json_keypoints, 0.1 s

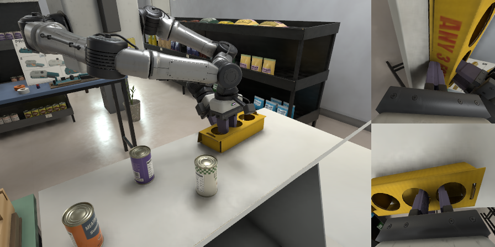R 608 71 47, 6 0 -100, -8 -100 0, 24. L 547 102 22, 68 -22 -70, 66 -21 72, 0. Base. Camera 999 -463 411, -66 60 -46, 69 72 -6
{"right": {"points": [600.4, 71.5, 167.2, 609.9, 92.8, 47.4, 606.2, 49.1, 47.4]}, "left": {"points": [464.3, 127.9, 105.1, 553.2, 99.9, 28.8, 539.9, 104.1, 14.5]}, "base": [0.0, 0.0, 0.000]}

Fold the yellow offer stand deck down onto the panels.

{"right": {"points": [592.4, 74.5, 155.8, 603.7, 83.7, 36.2, 602.6, 63.7, 36.3]}, "left": {"points": [466.6, 129.5, 105.1, 555.4, 101.6, 28.8, 542.2, 105.7, 14.5]}, "base": [0.1, 0.0, 0.000]}
